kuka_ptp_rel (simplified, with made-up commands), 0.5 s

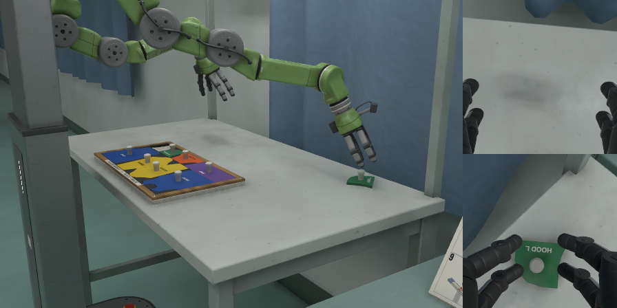R joints 19 34 27 19 3 -63 137, 686 -460 77, 34 -32 -88, -69 -73 0, 37, tips 18 -26 147, 18 27 147, -18 28 146, -18 -27 146. L joints -1 -24 77 55 31 -104 128, 565 199 188, 38 3 -93, 8 -100 0, 126, tips 18 74 147, 18 -74 146, -18 -74 147, -18 75 146. Torso joints 801. Base. Camera -347 -1484 491, 48 83 -27, 86 -50 -2

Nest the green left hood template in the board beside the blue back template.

R: PTP_REL {A1 -0.29, A2 12.77, A3 -18.48, A4 -3.54, A5 -5.34, A6 10.68, A7 0.02}
R: GRIP(17.5)
R: SET_thumb({thumb_x 0.0, thumb_y 8.8, thumb_z 0.0})
R: SET_index({index_x 0.0, index_y -6.7, index_z 0.0})
R: SET_middle({middle_x 0.0, middle_y -6.9, middle_z 0.0})
R: SET_ring({ring_x 0.0, ring_y 6.3, ring_z 0.0})
L: PTP_REL {A1 0.03, A2 -0.32, A3 0.15, A4 0.26, A5 0.04, A6 -0.05, A7 0.00}
